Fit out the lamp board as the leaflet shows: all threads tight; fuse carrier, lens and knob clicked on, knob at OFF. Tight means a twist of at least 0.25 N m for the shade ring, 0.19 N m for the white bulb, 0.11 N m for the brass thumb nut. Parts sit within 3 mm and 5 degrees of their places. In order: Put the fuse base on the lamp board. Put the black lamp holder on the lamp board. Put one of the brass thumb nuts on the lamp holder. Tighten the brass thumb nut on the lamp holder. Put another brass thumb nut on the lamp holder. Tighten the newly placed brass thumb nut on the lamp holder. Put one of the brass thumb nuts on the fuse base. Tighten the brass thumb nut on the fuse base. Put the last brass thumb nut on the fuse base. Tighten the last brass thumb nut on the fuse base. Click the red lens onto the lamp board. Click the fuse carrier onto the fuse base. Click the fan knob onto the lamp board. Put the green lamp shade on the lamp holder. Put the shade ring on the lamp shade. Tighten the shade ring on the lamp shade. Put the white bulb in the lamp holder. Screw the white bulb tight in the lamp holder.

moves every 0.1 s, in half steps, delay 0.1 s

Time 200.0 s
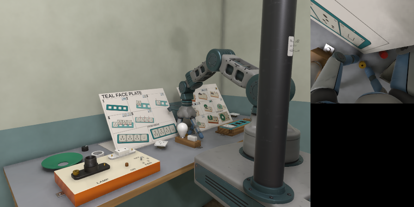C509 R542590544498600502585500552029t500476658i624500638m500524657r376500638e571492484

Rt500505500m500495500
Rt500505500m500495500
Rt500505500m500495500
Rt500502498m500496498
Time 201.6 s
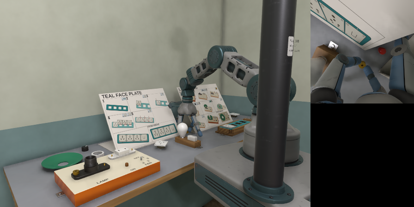C509 R542586543498600502585500552015t500484657i610500649m500518657r390500649e572489483

R526410457514492503500e545428429
R526400443533486505500i497500502
R509408427549480507500i493500504
R481430412557478508500
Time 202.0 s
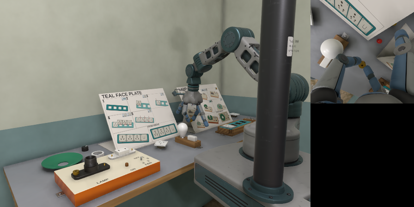C509 R547565533495598520581493558015t500484657i608500650m500518657r388500648e581474466

R450462405555474508500
R426490403545472509500
R412508407531468507500
R406514411514466501500
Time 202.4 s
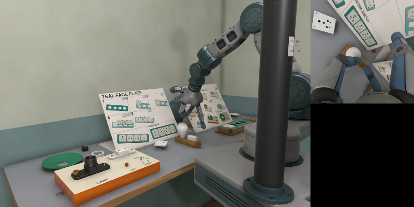C509 R535557514481583552570475567015t500484657i603500653m500518657r388500648e588461440

R405516413504466496500
R405516413500466496500e464508486
R405516413500464496500
R407516413502464496500
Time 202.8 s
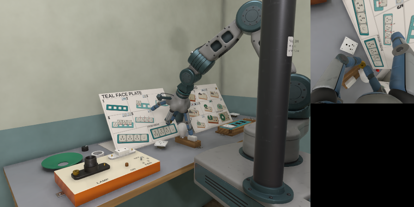C509 R517560497471582550553470579015t500484657i603500653m500518657r388500648e582461435

R407516413502464498500
R407516415502464498500
R409514413502464498500
R408514411502464498500
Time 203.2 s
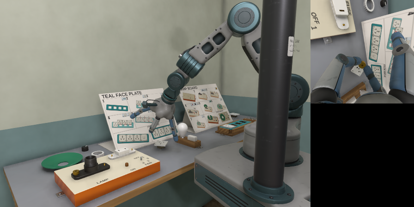C509 R494564476460582541526468591015t500484657i603500653m500518657r388500648e572463433

R412512407498464496500
R416506404493466491500e451516491
R420504404486468477500e443522496
R423500401478470462500e418524506
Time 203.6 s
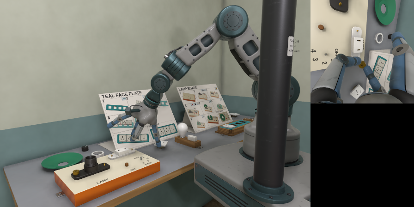C509 R475566456456586527501470595015t500484657i603500653m500518657r388500648e561466431

R425498401473472453500
R425498401472474447500
R436498410479478452500
R450498429487484467500
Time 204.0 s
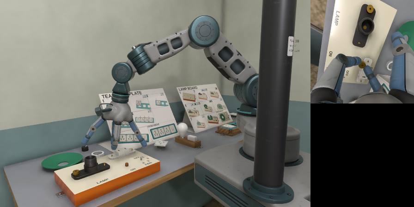C509 R460566434486599504474493596015t500484657i602500653m500518657r388500648e539472432

R469498455494492483500
R488498481
R498500496498500498500
hold
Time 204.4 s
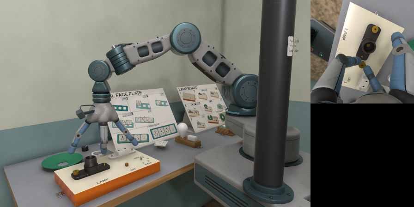C509 R455566426498600499468500595015t500484657i602500653m500518657r388500648e525477430

hold
hold
R500514502
R498528504
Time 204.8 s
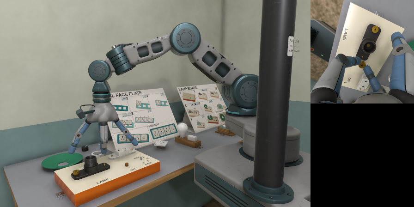C509 R455566426498600499468501595015t500484657i602500653m500518657r388500648e524478431

R498536504
R500534502
R500530500
R500524500
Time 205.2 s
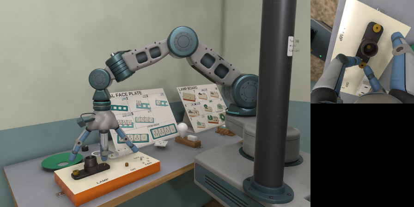C509 R454574426498600499468501595015t500484657i602500653m500518657r388500648e522480431

R500518500
R500512500
R500508500
R500506500
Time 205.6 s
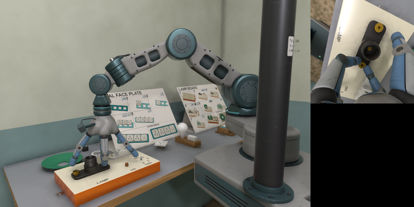C509 R454577426498600499468501595015t500483658i602500653m500517657r388500648e521482431

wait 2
Rt500504498m500493497
Rt500501499m500498499
Rt500499500m500501500
Rt500497500m500503500
R500502500t500497500m500504500
Rt500497500
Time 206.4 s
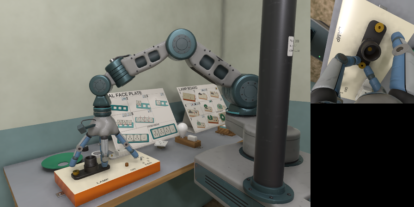C509 R454578426498600499468501595020t500481658i602500653m500519658r388500648e521482431

Ri507500496r496500497
Ri513500492r493500495
R500500500502492500500i514500490r491500492
R500500500502458500500i513500490r494500495
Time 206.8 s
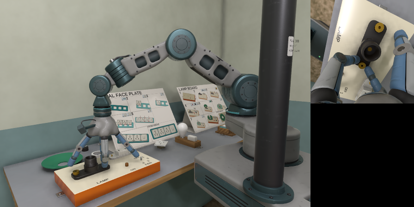C509 R454578426498600499468500595024t500479658i611500648m500522658r384500645e521482431

R499500494502428500500i510500492r494500495e502506498
R501498474502444500500
R507498455504478498500r497500497
R528498483i502500498
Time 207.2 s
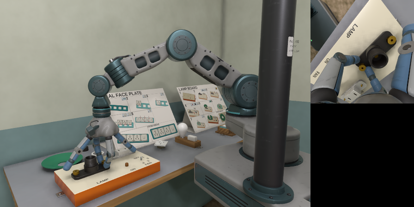C509 R454578423498600500436499576027t500479658i622500639m500525658r377500639e521483430

R547500529m500494498
R521500568500502496500m500490497
R473500567m500484495
R434502521m500495498
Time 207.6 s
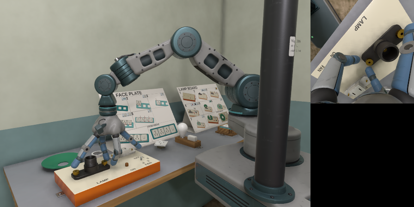C509 R458577430499600500435499576026t500479658i624500638m500523658r376500638e524481431

R440502468m500499500
R477496430m500502501
R512500418t500510497e525488465
R560502478m500501500
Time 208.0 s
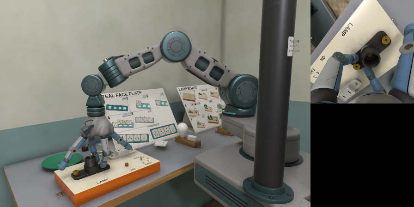C509 R451578423500600500434500575025t500476658i624500638m500521657r376500638e517484429

R564496536
R522504572t500500499
R475502573t500499500m500484495
R438500524m500494498
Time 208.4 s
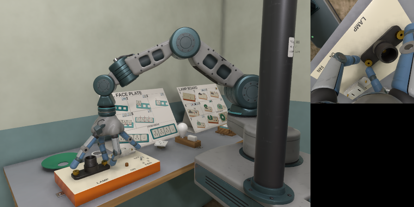C509 R459578428499600501434499576029t500479657i624500638m500527659r376500638e524481431

R440502468
R476496426m500501500
R507498409t500505498
R553504466t500508497
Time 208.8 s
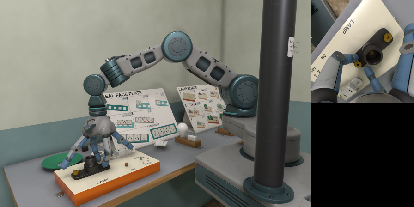C509 R451578423500600500434500575027t500475658i624500638m500521657r376500638e517484430

R562496534t500502499
R524500574m500496499
R482504580t500499501m500485496e482524536
R440500526e455536511
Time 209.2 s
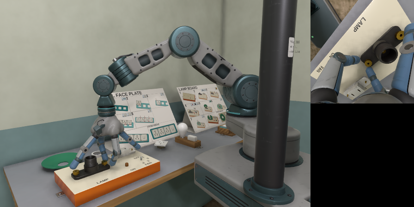C509 R458578430499600500435499576027t500479657i624500638m500525658r376500638e523480430

R440502468m500498499e450528483
R476498428e489506467
R506498407t500504499m500501500e522484464
R548502461t500508497
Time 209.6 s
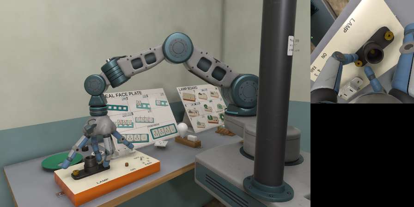C509 R452578424500600500434500576027t500475659i624500638m500521657r376500638e518485430

R561498530t500502499
R522500576
R488506598t500499500m500495498
R450500539498506500500m500491497
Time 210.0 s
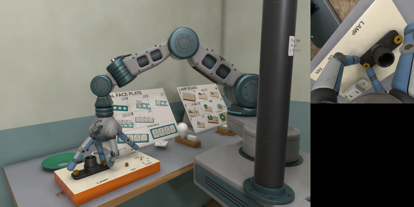C509 R457578429499600501434499575028t500479657i624500638m500526659r376500638e523481430

R442500468m500497499
R480498424502500502500m500499500
R512498400t500497502
R532494422499494506500t500490505
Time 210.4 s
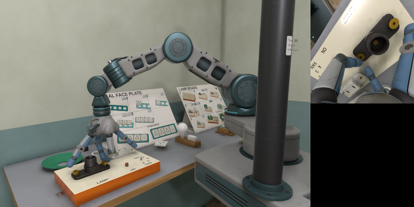C509 R455579432502600501438500578011t500492651i624500638m500521657r376500638e518484432

R533492466t500480510
R509506545t500493503
R473504569t500500499m500483495
R441502528500502498500e457538512
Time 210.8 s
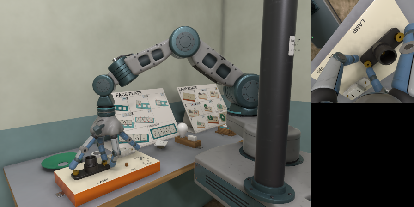C509 R457578429499600500434499575031t500476659i624500638m500525659r376500638e523480430

R443502476t500502499m500498499e458530486
R477498438t500506498e487502469
R525502435t500513496e525482471
R566498477500502502500t500505498
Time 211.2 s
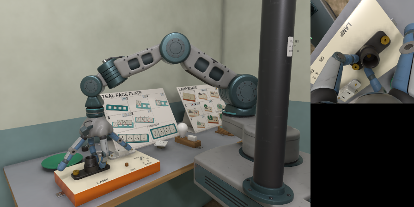C509 R450578425501600500435500576027t500475658i624500638m500521657r376500638e517485429

R567498525t500501500
R552506539t500499501
Rm500485496
hold
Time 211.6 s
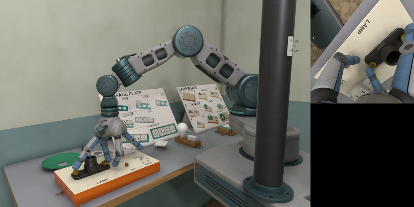C509 R462578426499600500435499576026t500479657i624500638m500524658r376500638e526480430

R498500496m500498499
R495498507m500501500
R471498533
R445500552
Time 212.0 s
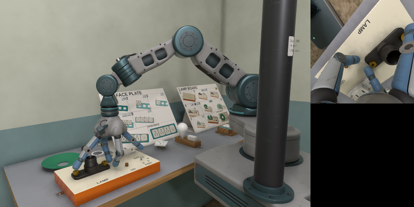C509 R462578426499600500436499576023t500479658i624500638m500520657r376500638e526480430

R434502519
R442500468
R476498428t500502499
R507500411t500506498
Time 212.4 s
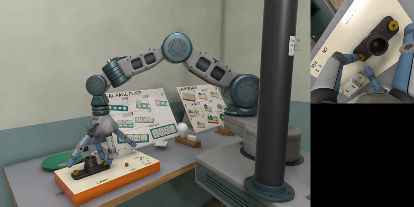C509 R453578430502600500435501576033t500469661i624500638m500521657r376500638e517484432

R555504470e549480487
R564496534
R524502574
R482504582m500486496
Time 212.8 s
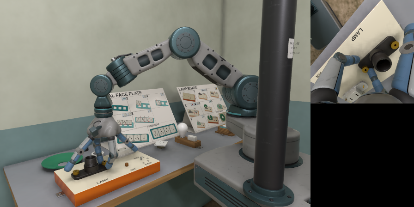C509 R458578425499600501435499576034t500479658i624500638m500532660r376500638e523481428

R440500526
R440502466m500498499
R485498429t500499500
R515498414
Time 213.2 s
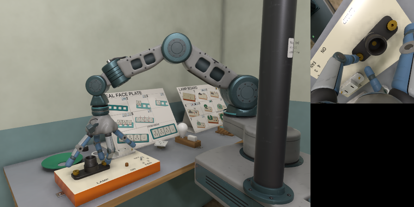C509 R453578431503600500436502577028t500475659i624500638m500521657r376500638e517485433

R546502459t500505498
R553498523t500501500
R517500569
R482504580m500486496e482526536
